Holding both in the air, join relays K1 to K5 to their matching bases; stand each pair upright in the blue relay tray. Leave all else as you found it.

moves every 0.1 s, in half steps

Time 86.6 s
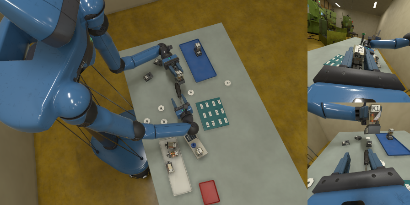C565 R508844408470524592593486534054e452800343 L512822435544487411410495456034e422807448

R501504464499500462500 L586554555520480511500
R499502464499498462500 L584556553520478511500
R499500462497496462500 L582556553520478511500
R497500462497496464500 L582556553520478511500
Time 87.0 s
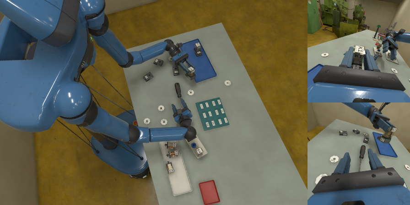C565 R508845399478534592582456536054e445803339 L533835449559506420420496440034e435805456

R497500462497496464500 L580558553520478511500
R497500464495496462500 L570562548518480511500
R497500464493494462500 L557562538518482509500
R497498462493492464500 L537558525514486508500
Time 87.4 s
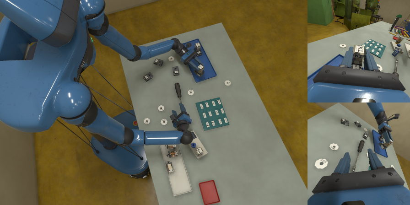C565 R508845391486542589565436541054e437805337 L549849460569521431430499429034e447801463

R497498462493492464500 L518548513510490506500
R497498462493492464500 L506538506506494504500
R495498460493492464500 L502528500
R495498460491490464500 L500518498
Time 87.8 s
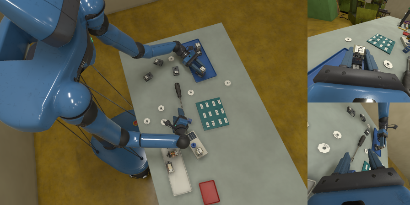C565 R507845382494550586542423548054e432806336 L551858462572526436433500426034e452799465

R497500462489488466500 L500508500
R497500462489488466500 L498504500
R495500460489488466500
R497502458489488466500
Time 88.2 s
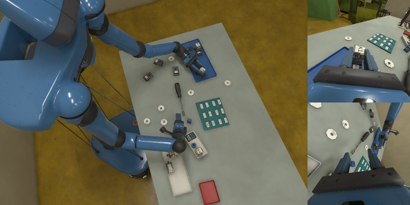C565 R507845373501558582516419557054e427807336 L551859462572526436433500426034e453798466

R495502460487486468500
R495502460485484469500
R497504458485484469500
R497504458485484471500
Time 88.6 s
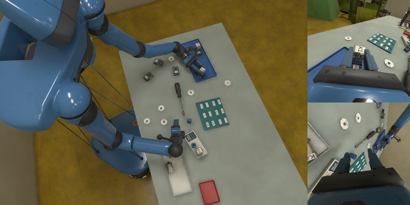C565 R506845364507565576489425565054e423807336 L551859462572526436433500426034e453798466

R495504458485482473500
R495504458483480473500
R495506458483480473500
R495506458483480473500
